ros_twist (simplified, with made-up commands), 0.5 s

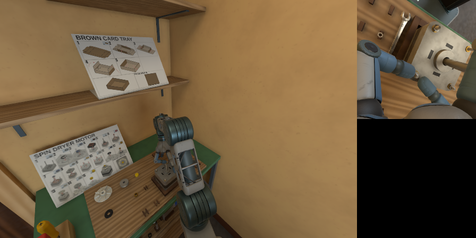R 541 -15 100, -41 -1 -91, -6 100 1, 13, tips 0 -16 128, 122 0 139, 0 16 127, -123 0 139. Base. Camera 24 128 728, 80 -33 -50, -38 -92 0

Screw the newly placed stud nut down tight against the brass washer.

twist: {linear: {x: 0.008, y: -0.004, z: -0.003}, angular: {x: 0.00, y: 0.01, z: 0.90}}
gripper: {position: 0.013}
thumb: {thumb_x: 0.000, thumb_y: 0.000, thumb_z: 0.000}
index: {index_x: 0.000, index_y: 0.000, index_z: 0.000}
middle: {middle_x: 0.000, middle_y: 0.000, middle_z: 0.000}
ring: {ring_x: 0.000, ring_y: 0.000, ring_z: 0.000}
cmd_vel: {linear: {x: 0.000, y: 0.000}, angular: {z: 0.000}}
